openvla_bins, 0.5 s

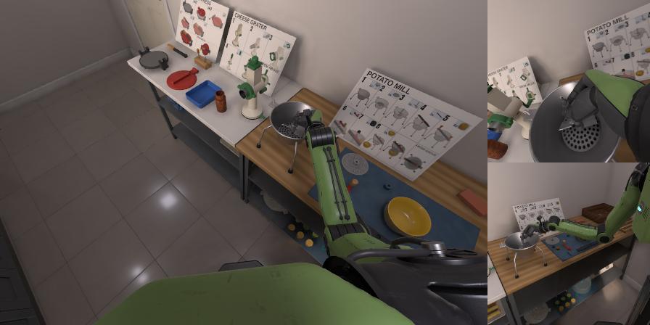R 209 -179 782, -49 -25 83, 82 -47 34, 0, tips 14 35 124, 16 57 126, 6 44 67, -10 35 65. Base. Camera 1633, 0 -52 -85

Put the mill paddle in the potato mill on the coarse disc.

128 131 134 128 128 128 0 128 128 128 128 128 128 128 128 128 128 128 128 128 128 128
